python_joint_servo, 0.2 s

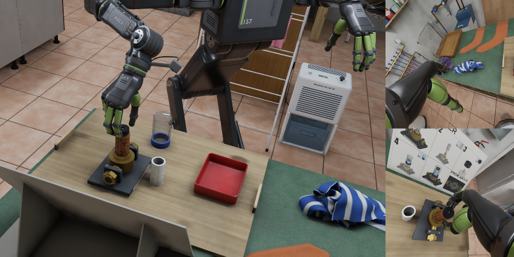R joints 104 95 -107 106 54 -74 75, 399 -574 166, 2 3 -100, 54 -84 -1, 42, tips 14 18 124, 23 76 125, 6 76 125, -10 41 66, -21 39 59. L joints 101 13 -70 92 64 -103 71, 505 -11 364, 0 0 -100, -100 0 0, 96, tips 15 12 123, 21 -106 124, 4 -106 125, -13 -107 122, -28 -104 102. Torso joints 426. Base. Camera 1204 -846 777, -71 41 -57, 42 90 12
right.servo_j([1.809, 1.657, -1.859, 1.858, 0.934, -1.295, 1.317])
right.gripper.move(0.042)
right.move_thumb(0.014, 0.018, 0.124)
right.move_index(0.023, 0.076, 0.125)
right.move_middle(0.006, 0.076, 0.125)
right.move_ring(-0.010, 0.041, 0.066)
right.move_little(-0.021, 0.039, 0.059)
left.servo_j([1.756, 0.229, -1.225, 1.606, 1.120, -1.797, 1.247])
left.gripper.move(0.096)
left.move_thumb(0.015, 0.012, 0.123)
left.move_index(0.021, -0.106, 0.124)
left.move_middle(0.004, -0.106, 0.125)
left.move_ring(-0.013, -0.107, 0.122)
left.move_little(-0.028, -0.104, 0.102)
torso.move(0.426)
base.move(0.000, 0.000, 0.000)

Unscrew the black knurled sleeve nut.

right.servo_j([1.769, 1.495, -1.863, 1.767, 0.952, -1.582, 1.785])
right.move_ring(-0.010, 0.041, 0.065)
left.servo_j([1.747, 0.232, -1.229, 1.615, 1.115, -1.793, 1.253])
torso.move(0.431)
